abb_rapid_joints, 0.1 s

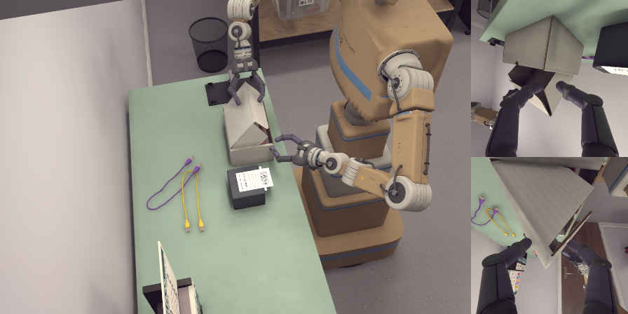R joints 84 26 -85 91 -55 10 -24, 425 -19 182, 2 65 -76, -100 0 -3, 58, tips 0 -38 146, 0 37 146. L joints 26 62 -83 122 22 -8 -36, 365 148 118, 65 -70 -29, 67 71 -21, 21, tips 0 19 146, 0 -18 147. Torso joints 554. Base. Camera 589 1104 1354, -5 -60 -80, -98 17 -7
T_ROB_R: MoveAbsJ [84.2,25.7,-85.4,91.2,-54.6,9.7,-23.9], vmax, fine, tool0;
T_ROB_R: g_MoveTo 58.5;
T_ROB_R: Set_thumb [0.0,-38.0,145.5];
T_ROB_R: Set_index [0.0,37.0,146.2];
T_ROB_L: MoveAbsJ [25.9,62.2,-82.8,122.4,21.6,-8.4,-36.3], vmax, fine, tool0;
T_ROB_L: g_MoveTo 20.5;
T_ROB_L: Set_thumb [0.0,19.0,146.3];
T_ROB_L: Set_index [0.0,-18.1,147.1];
Set_torso [553.7];
Set_base [0.0,0.0,0.0];

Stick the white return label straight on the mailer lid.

T_ROB_R: MoveAbsJ [82.1,28.0,-85.4,96.7,-52.4,3.5,-22.9], vmax, fine, tool0;
T_ROB_R: g_MoveTo 54.9;
T_ROB_R: Set_index [0.0,33.7,146.0];
T_ROB_L: MoveAbsJ [26.3,69.0,-81.6,125.8,18.8,-7.9,-24.8], vmax, fine, tool0;
T_ROB_L: g_MoveTo 21.6;
T_ROB_L: Set_thumb [0.0,19.7,146.3];
T_ROB_L: Set_index [0.0,-18.3,147.0];
